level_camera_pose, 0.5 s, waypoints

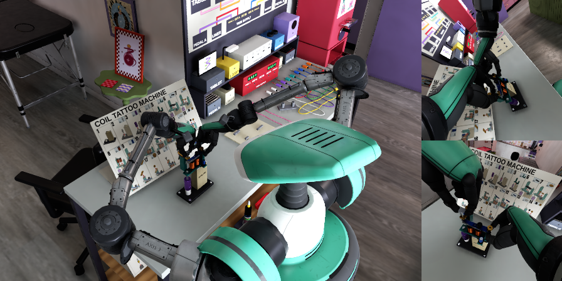R -29 890 992, -30 90 -31, -77 -4 64, 3, tips 15 34 124, 16 60 125, 6 45 63, -10 42 56, -22 42 51. L -79 840 934, 3 100 2, -58 4 -81, 3, tips 15 -34 124, 16 -60 125, 7 -44 65, -9 -41 58, -21 -40 52. Base. Camera 1950, 0 65 76, 100 0 0
R493722498470590469423496564003t500500500i500500500m500500500r500500500l500500500 L480710484503600502442504419003t500500500i500500500m500500500r500500500l500500500 B500500500

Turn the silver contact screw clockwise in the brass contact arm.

R493722498470590469423496564000t502518493i503480492 L480709483503600502442504419000t501492497i501508497m500499497l500498498
